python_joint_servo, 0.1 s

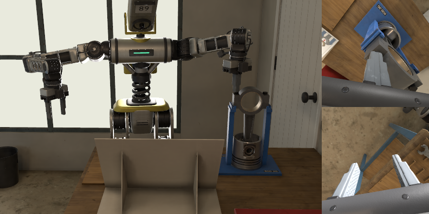R joints 21 81 -18 119 -96 97 -14, 340 -380 213, 0 1 -100, -72 69 0, 60. L joints 116 56 -106 82 103 -98 -131, 483 359 341, 0 0 -100, -41 91 0, 0. Torso joints 478. Base. Camera 1936 -87 737, -95 9 -30, 10 100 0
right.servo_j([0.361, 1.408, -0.309, 2.079, -1.672, 1.690, -0.251])
right.gripper.move(0.060)
left.servo_j([2.024, 0.984, -1.853, 1.425, 1.802, -1.702, -2.294])
left.gripper.move(0.000)
torso.move(0.478)
base.move(0.000, 0.000, 0.000)

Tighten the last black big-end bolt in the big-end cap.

right.servo_j([0.370, 1.398, -0.312, 2.077, -1.677, 1.702, -0.250])
left.servo_j([2.000, 0.988, -1.832, 1.422, 1.789, -1.702, -2.777])
